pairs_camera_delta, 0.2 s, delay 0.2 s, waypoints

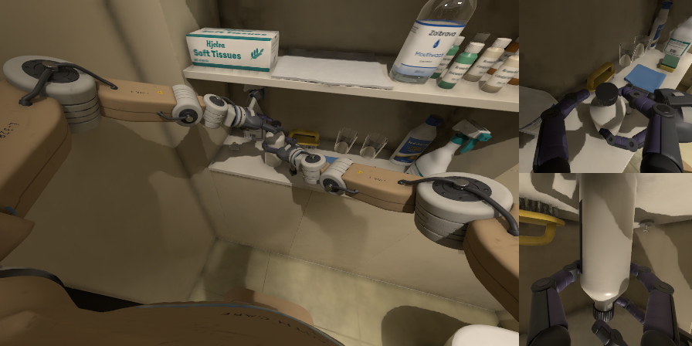R 60 -122 666, -38 -47 80, -92 29 -27, 62, tips 0 -40 146, 0 39 146. L 54 -173 614, 76 -4 65, 52 63 -57, 48, tips 0 33 146, 0 -32 146. Camera 523, 0 -67 -74

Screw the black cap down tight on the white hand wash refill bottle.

R: position x=+0 y=-1 z=+0 grip=-15 thumb thumb_x=+0 thumb_y=+37 thumb_z=-12 index index_x=+0 index_y=-53 index_z=-23 | L: position x=-2 y=+3 z=-3 rotation rx=-0.3 ry=-4.4 rz=-3.8 grip=+4 thumb thumb_x=+0 thumb_y=+2 thumb_z=+0 index index_x=+0 index_y=-2 index_z=+0
